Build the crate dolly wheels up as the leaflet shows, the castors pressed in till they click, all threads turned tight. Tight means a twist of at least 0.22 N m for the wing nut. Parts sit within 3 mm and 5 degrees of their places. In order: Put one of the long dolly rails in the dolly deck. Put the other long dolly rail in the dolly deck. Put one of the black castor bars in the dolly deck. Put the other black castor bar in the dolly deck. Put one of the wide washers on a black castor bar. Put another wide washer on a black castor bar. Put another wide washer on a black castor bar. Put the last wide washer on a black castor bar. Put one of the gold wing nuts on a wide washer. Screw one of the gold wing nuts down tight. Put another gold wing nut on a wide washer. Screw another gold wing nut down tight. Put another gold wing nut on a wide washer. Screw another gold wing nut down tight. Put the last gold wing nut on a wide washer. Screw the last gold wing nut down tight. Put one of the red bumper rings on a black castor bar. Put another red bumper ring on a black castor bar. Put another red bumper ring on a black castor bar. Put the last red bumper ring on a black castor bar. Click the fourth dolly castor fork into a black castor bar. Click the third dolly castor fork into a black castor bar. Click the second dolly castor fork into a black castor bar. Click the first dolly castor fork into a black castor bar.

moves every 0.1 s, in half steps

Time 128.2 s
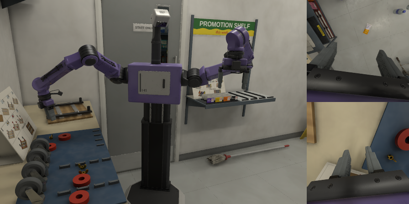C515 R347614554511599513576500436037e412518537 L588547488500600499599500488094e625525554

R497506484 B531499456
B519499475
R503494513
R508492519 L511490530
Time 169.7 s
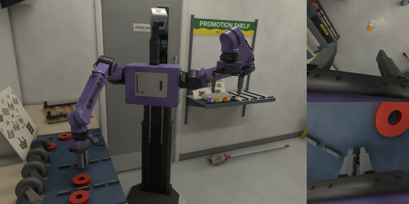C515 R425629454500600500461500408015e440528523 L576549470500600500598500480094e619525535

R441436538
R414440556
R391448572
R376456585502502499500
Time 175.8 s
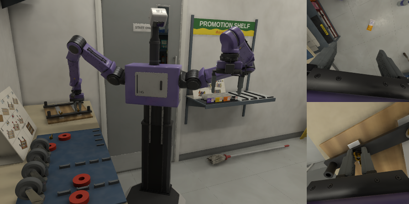C515 R362624620500600501403500475035e387505572 L576549470500600500598500480094e619525535

hold
hold
R504492492500480500500
R511480476500442500500e524480486
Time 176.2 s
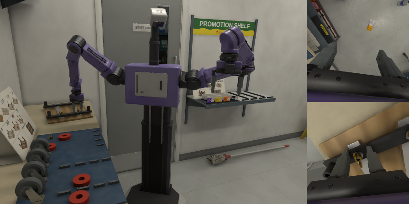C515 R362624620500600501404500474041e387505572 L576549470500600500598500480094e619525535

R514476460498404501500e536470484
R516480453499382498500
R509490454499382498500
R499498460500398500500
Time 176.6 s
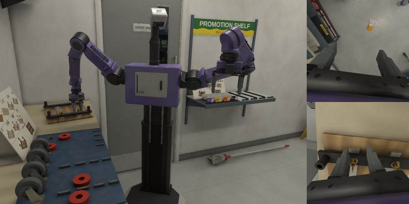C515 R364621613500600500438500422041e392500570 L576549470500600500598500480094e619525535

R477500472500426500500
R456502490500456500500
R437500507
R430500525
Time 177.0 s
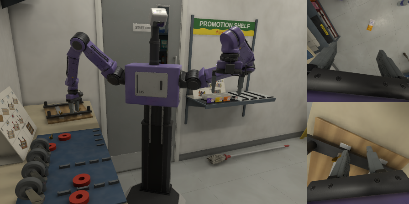C515 R358621611500600500460500408041e392500571 L576549470500600500598500480094e619525535

R440500541
R463502553
R491502556
R517500553e486504524
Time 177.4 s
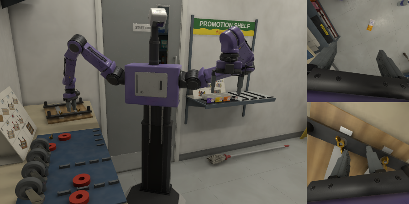C515 R353621619500600500460500408040e387503575 L576549470500600500598500480094e619525535

R539500538e498496517
R556500519
R567500497
R571500476
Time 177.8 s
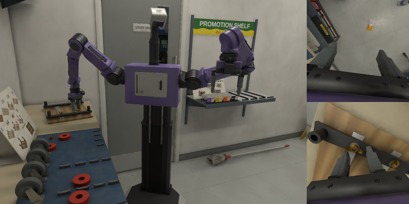C515 R360621621500600500460500408040e388501577 L576549470500600500598500480094e619525535

R563500460
R540500447
R512500444
R484500449
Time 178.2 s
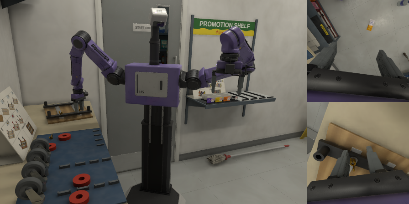C515 R366621614500600501460500408041e393498574 L576549470500600500598500480094e619525535

R461500462
R442500480
R433500503
R430502525e465530508
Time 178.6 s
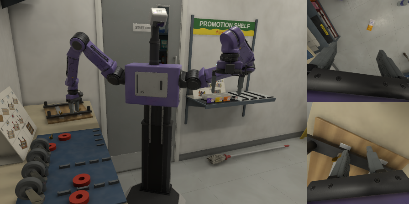C515 R358621611500600500460501408041e392500571 L576549470500600500598500480094e619525535

R440502541e465528518
R462502554e469522525
R490500554e480512529
R516500551e487502528
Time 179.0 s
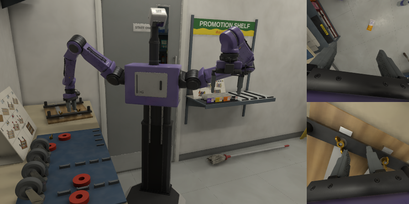C515 R353622618500600500460500408040e387504574 L576549470500600500598500480094e619525535

R539498538e501492520
R558500520
R558500505
R542500497
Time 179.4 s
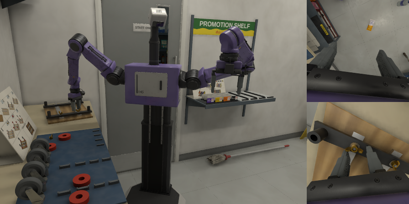C515 R360622622500600500460500408040e388502577 L576549470500600500598500480094e619525535

hold
hold
hold
hold
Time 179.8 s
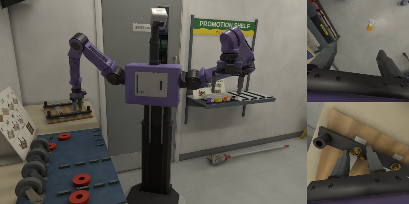C515 R362621622500600500460500408041e389501577 L576549470500600500598500480094e619525535

R520500486
R536500471
R538500454
R523500446
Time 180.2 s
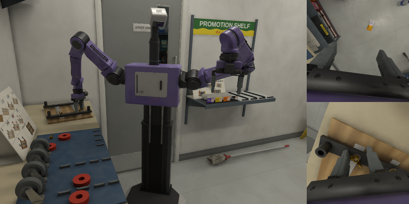C515 R366621617500600500460500408041e391499575 L576549470500600500598500480094e619525535

R497500446
R475500453
R451500471
R435500493
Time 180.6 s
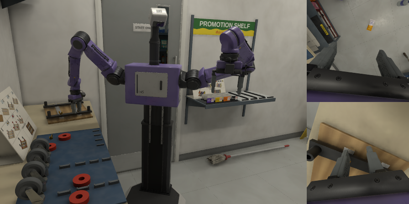C515 R364621611500600501460501408041e393499571 L576549470500600500598500480094e619525535

R430500515
R432502534e464530513
R451502547e466526522
R474502554e473518527
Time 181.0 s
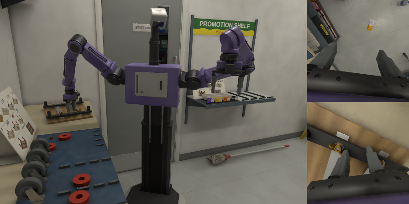C515 R353622615500600500460500408040e388503572 L576549470500600500598500480094e619525535

R503500554e484506528
R528498547e493498526
R548498531e505488516
R564500510e518480506
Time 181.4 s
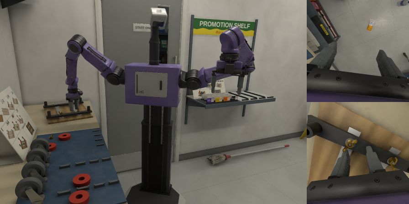C515 R357622622500600500460500408040e386503576 L576549470500600500598500480094e619525535

R571500486
R569500468
R551500451
R526500446
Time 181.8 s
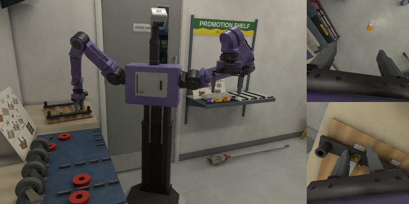C515 R366622617500600500460500408041e391499575 L576549470500600500598500480094e619525535

R496500447
R472502453
R451500471
R437500492
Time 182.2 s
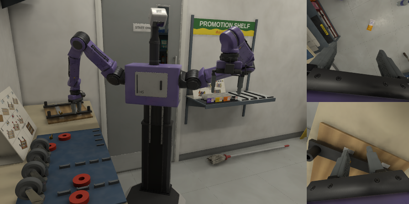C515 R362622611500600501460501408041e393499571 L576549470500600500598500480094e619525535

R430500515
R434502533
R451502547e466524522
R476502556e472518525
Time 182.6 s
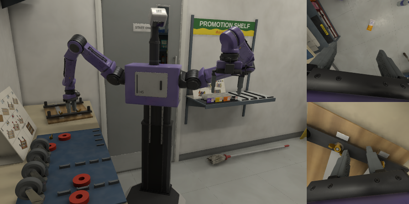C515 R353622615501600500460500408040e388503572 L576549470500600500598500480094e619525535

R503500554
R528498547
R547498529
R558500512500494500500
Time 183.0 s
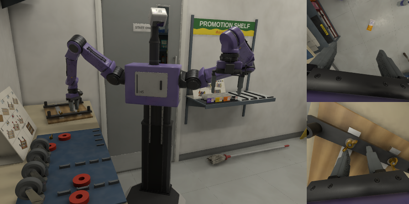C515 R357622622500600500460500408040e386504576 L576549470500600500598500480094e619525535

R551506503500470500500
R534512501500440500500e505494509
R517514502500416500500e497504505
R506514501500410500460
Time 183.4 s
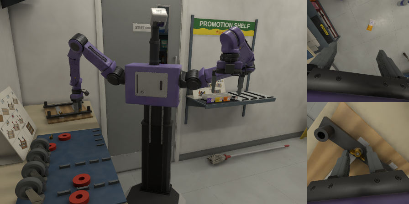C515 R362623622500600500484500401041e387502578 L576549470500600500598500480094e619525535

R500510500502432499500
hold
R500502500500484500500
hold
